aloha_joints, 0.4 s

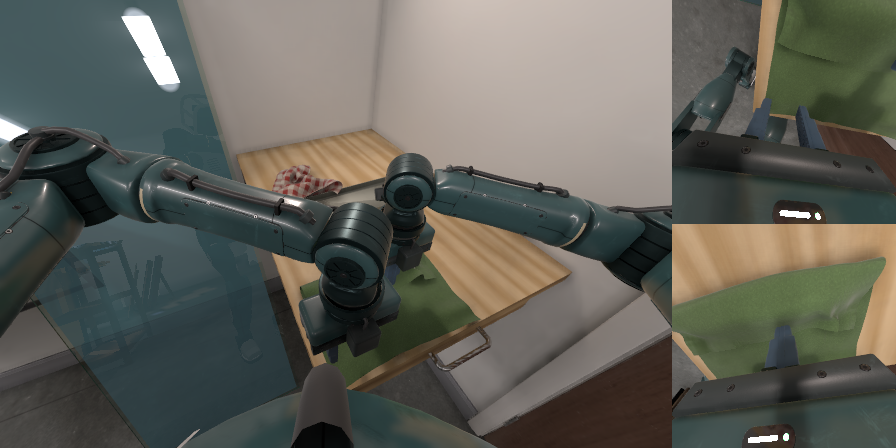R joints 74 35 -77 112 79 -98 52, 404 -111 851, 0 -1 -100, 38 -92 1, 0. L joints 93 10 -95 120 90 -85 132, 275 -24 869, 0 1 -100, 37 -93 -1, 36. Torso joints 315. Base. Head -2 42. Camera 113 -3 1250, 74 -3 -67, -4 -100 0
[1.616, 0.172, -1.652, 2.090, 1.578, -1.489, 2.296, 0.32, 1.286, 0.611, -1.342, 1.953, 1.374, -1.719, 0.908, 0.00, 0.315, 0.000, 0.000, 0.000, -0.035, 0.731]

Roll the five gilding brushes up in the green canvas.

[1.616, 0.172, -1.652, 2.090, 1.578, -1.489, 2.296, 0.32, 1.282, 0.611, -1.345, 1.952, 1.368, -1.715, 0.907, 0.00, 0.315, 0.000, 0.000, 0.000, -0.035, 0.731]
